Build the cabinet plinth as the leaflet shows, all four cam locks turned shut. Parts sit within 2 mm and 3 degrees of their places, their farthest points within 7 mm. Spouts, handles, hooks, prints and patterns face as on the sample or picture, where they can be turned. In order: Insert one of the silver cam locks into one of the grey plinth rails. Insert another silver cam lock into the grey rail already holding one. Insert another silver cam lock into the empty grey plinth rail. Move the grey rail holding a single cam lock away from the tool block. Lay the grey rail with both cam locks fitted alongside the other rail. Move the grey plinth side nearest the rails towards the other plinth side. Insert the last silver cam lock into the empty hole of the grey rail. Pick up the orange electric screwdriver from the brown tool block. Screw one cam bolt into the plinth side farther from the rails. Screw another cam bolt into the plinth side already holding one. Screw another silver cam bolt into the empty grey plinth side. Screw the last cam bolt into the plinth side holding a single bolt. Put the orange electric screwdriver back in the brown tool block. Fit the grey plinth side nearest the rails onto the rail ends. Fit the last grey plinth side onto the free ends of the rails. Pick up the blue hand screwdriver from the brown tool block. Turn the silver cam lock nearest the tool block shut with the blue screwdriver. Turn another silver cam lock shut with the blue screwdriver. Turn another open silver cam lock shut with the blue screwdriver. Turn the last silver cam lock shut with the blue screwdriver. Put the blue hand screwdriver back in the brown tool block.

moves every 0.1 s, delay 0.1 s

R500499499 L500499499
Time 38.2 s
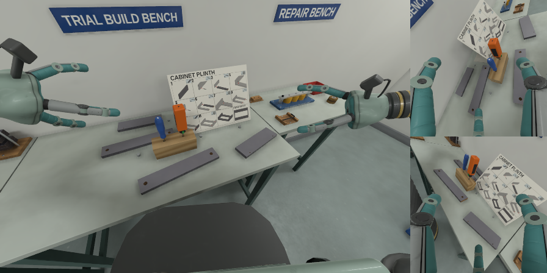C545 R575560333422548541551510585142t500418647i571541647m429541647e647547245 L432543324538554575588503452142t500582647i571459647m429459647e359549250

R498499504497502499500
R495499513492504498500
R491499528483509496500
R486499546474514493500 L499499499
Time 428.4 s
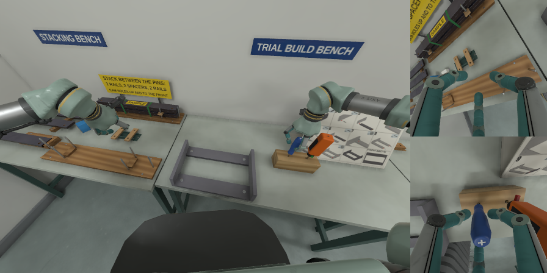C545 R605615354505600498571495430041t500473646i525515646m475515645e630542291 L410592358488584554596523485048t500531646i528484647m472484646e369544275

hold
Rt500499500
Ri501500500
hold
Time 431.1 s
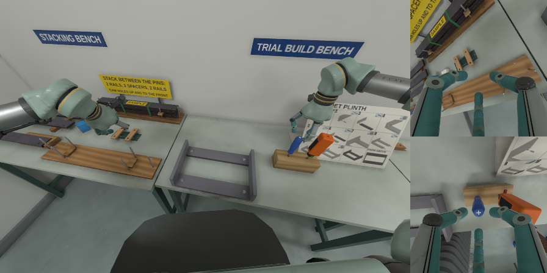C545 R605598354505600498571495430046t500469647i527515647m473516646e630534289 L410592358488584554596523485048t500531646i528484647m472484646e369544275

done
